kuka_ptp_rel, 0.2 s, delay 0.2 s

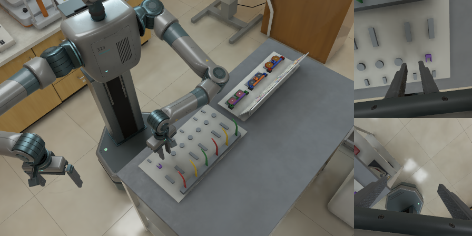R joints 112 73 -98 110 -79 100 -103, 503 -469 266, 0 1 -100, -64 -77 0, 128. L joints 72 9 -79 98 73 -100 96, 536 -54 63, -1 0 -100, 17 -99 0, 29. Torso joints 739. Base. Camera 1179 -359 1316, -50 30 -81, 59 80 -7

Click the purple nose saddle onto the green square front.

L: PTP_REL {A1 -0.19, A2 -0.43, A3 -0.17, A4 -0.54, A5 -0.28, A6 0.23, A7 -0.08}
